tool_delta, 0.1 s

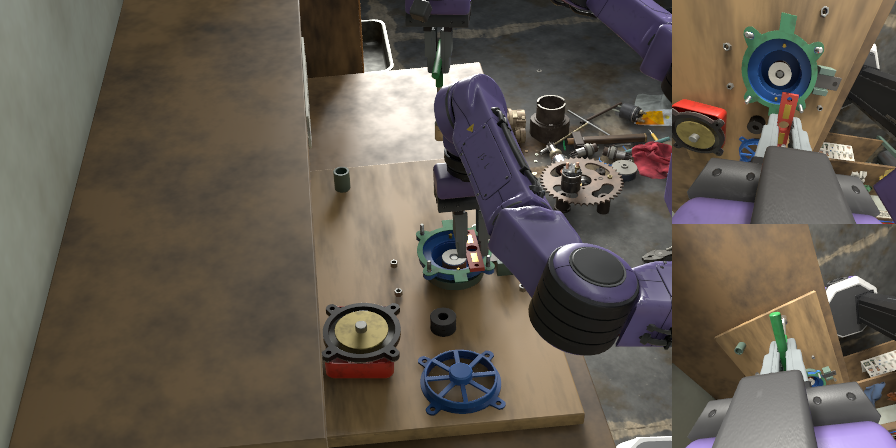R 106 767 1365, 0 100 0, 98 0 -19, 11. L 124 872 1041, 1 100 -7, 100 -1 5, 19. Base. Camera 982, -5 62 78, 100 7 0

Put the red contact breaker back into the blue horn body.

R500501499500500500489 L548485508501496500481 B500500500
